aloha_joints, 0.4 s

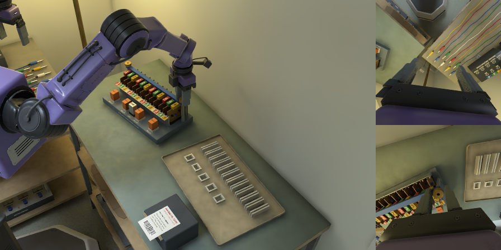R joints 141 30 -2 90 -13 -59 -131, 524 -418 133, 0 0 -100, -58 -81 0, 33. L joints 137 53 56 114 85 102 -160, 443 217 266, 0 0 -100, 0 100 0, 94. Torso joints 745. Base. Camera -435 -858 1018, 66 29 -69, 40 -91 0
[2.392, 0.923, 0.973, 1.991, 1.477, 1.786, -2.796, 1.00, 2.459, 0.529, -0.029, 1.564, -0.229, -1.029, -2.283, 0.35, 0.745, 0.000, 0.000, 0.000]

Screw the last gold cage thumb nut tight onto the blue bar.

[2.390, 0.924, 0.972, 1.991, 1.476, 1.783, -2.795, 1.00, 2.455, 0.599, 0.034, 1.564, -0.330, -1.066, -2.476, 0.22, 0.746, 0.000, 0.000, 0.000]
